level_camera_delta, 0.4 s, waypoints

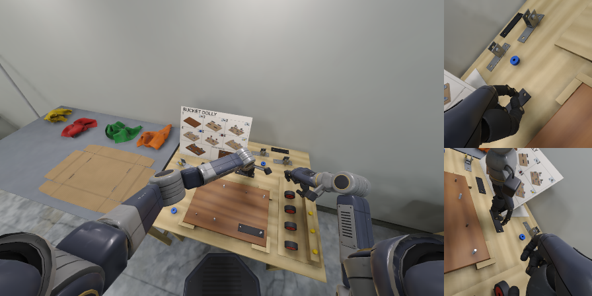R 306 598 298, -1 100 0, -42 0 91, 27, tips 16 18 107, 16 76 107, 6 44 74, -10 40 66, -22 39 59. L 129 701 402, -12 97 -23, -46 -26 -85, 0, tips 33 -78 94, 29 -110 121, 6 -40 64, -10 -38 58, -22 -38 54. Base. Head 0 49. Camera 758, 0 75 66, 100 0 0

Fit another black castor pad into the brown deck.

R500500500500500500501t500500500i500500500m500500500r500500500l500500499 L342492539500478499500t501501500i500500500m500500500r500500500l500500501 B500500500 E500500
